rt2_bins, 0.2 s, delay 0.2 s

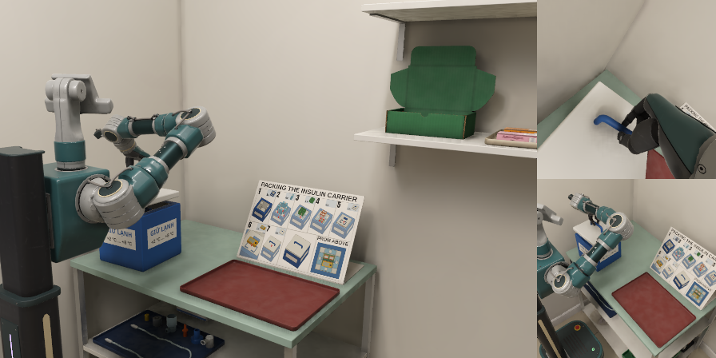R 443 181 285, 0 0 -100, 100 7 0, 3, tips 15 33 124, 16 58 126, 7 45 63, -11 43 56, -22 42 50. Base. Camera -716 -1089 677, 83 52 -22, 54 -84 2

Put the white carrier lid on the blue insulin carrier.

0 129 128 127 129 129 127 255 128 128 128 128 128 128 128 128 128 128 128 128 128 128 128 128 128 128
